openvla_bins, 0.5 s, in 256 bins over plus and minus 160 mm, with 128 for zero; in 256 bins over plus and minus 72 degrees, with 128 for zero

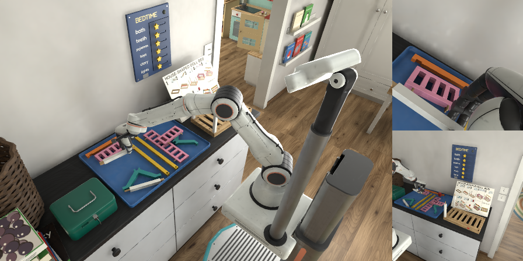R -353 95 1384, -2 74 67, -62 -54 58, 12, tips 21 50 176, 33 83 178, 9 82 178, -14 61 80, -31 60 72. Base. Camera 1086, 2 -75 -67

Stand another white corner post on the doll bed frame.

129 127 128 128 128 128 0 128 128 128 128 128 128 128 128 128 128 128 128 128 128 128 128 82 128
